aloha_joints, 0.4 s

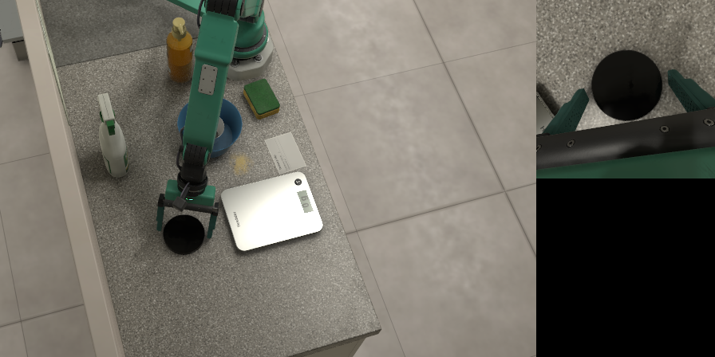R joints -14 34 110 7 172, 524 134 31, 47 12 -88, 37 -93 7, 109. Camera 1159 532 1823, -42 -14 -89, -46 88 8
[-0.250, 0.598, 1.927, 0.115, 2.995, 0.99]

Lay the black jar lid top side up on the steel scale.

[-0.250, 0.631, 1.905, 0.103, 2.996, 0.95]
